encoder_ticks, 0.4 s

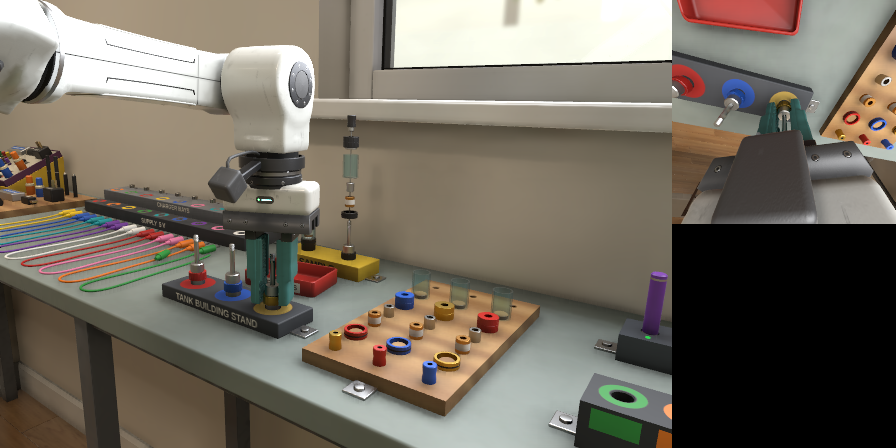R joints -97 50 89 82 -50 -86 -16, 656 333 38, -1 0 -100, 50 -86 0, 20. Torso joints 505. Base. Camera 277 -80 246, 74 63 -23, 65 -76 2
944,2622,3059,2982,1474,1066,1863,20,505,0,0,2048

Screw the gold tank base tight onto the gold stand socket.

957,2700,3148,2975,1388,1137,2392,11,505,0,0,2048
